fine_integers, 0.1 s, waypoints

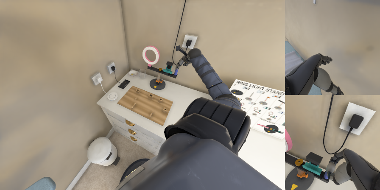R 418 -721 267, 35 3 -94, 31 -95 9, 21, tips 15 29 124, 24 65 125, 7 64 124, -10 43 56, -22 42 51. L 426 502 429, 76 -21 -61, -26 -96 0, 96, tips 15 12 123, 21 -106 124, 4 -106 125, -13 -107 122, -28 -104 102. Base. Head -42 49. Camera 106 -50 704, 49 -44 -76, -67 -74 0
41843,-72067,26694,30205,5101,5565,2104,1519,2850,12388,2387,6504,12534,671,6403,12447,-1020,4314,5598,-2188,4184,5084,42579,50174,42907,26977,-3605,13205,9600,1501,1201,12308,2110,-10566,12423,399,-10620,12530,-1255,-10690,12154,-2815,-10437,10222,0,0,0,-7317,8628

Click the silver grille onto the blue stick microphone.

42019,-72202,25567,30392,5076,5650,684,1698,4922,11715,2180,5209,12136,633,5499,12089,-1034,4341,5587,-2148,4182,5084,42843,50049,42875,27044,-3650,13174,9600,1499,1195,12310,2112,-10563,12425,399,-10616,12531,-1257,-10692,12153,-2816,-10435,10224,-3,-4,3,-7285,8611
